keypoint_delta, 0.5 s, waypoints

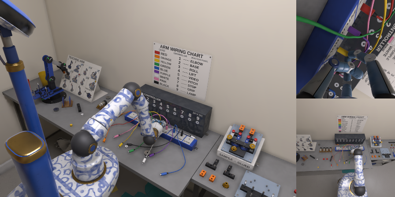R 84 973 1244, 27 27 92, 11 -96 25, 21, tips 0 28 102, 7 11 145, -8 11 145. Base. Camera 1841, 0 53 85, 100 -1 0

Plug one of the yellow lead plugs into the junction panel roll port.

R500492503500499499500509497t500500500i485485488m516485488 B500500500
